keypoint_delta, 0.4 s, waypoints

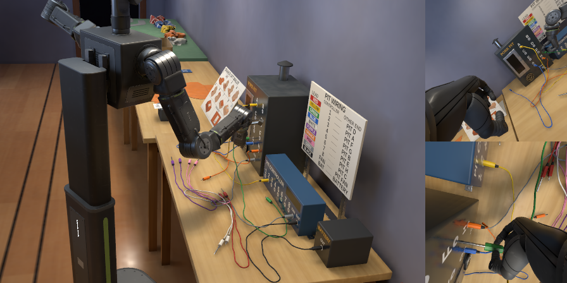R 185 829 1836, 23 39 89, -21 91 -35, 2, tips 11 28 90, 15 47 92, 6 38 52, -9 36 47, -18 35 43. L -248 641 2064, 33 94 7, -92 34 -22, 13, tips 14 -22 90, 14 -58 92, 5 -37 62, -8 -34 55, -18 -33 50. Base. Camera 994, 2 42 91, 100 -5 0

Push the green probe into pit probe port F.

R497499500499505498501497501t506518490i504483488m500500500r500500500l500500501 L500500500496501499505498501t500500500i500500500m500500500r500500500l500500500 B500500500
